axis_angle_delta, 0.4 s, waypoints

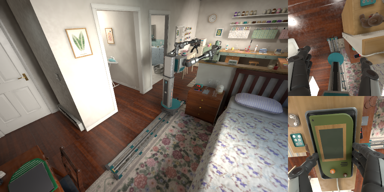R 689 -331 535, -2 -1 -100, -96 -27 2, 89, tips 0 -56 145, 23 50 147, 0 50 147, -23 50 147. L 678 48 631, 0 0 -100, 0 -100 0, 126, tips 0 76 145, 23 -74 147, 0 -74 147, -23 -74 147. Base. Camera -1693 -1475 1195, 47 71 -52, 81 -58 -5

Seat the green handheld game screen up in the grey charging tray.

right position: -1.1 -0.2 2.0; rotation: -0.08 0.35 0.94 0.3; gripper: 9.6; thumb: 0.0 -0.4 0.0; index: 0.0 0.6 0.0; middle: 0.0 0.6 0.0; ring: 0.0 0.6 0.0
left position: 0.0 0.0 0.0
base: 0.0 0.0 0.0
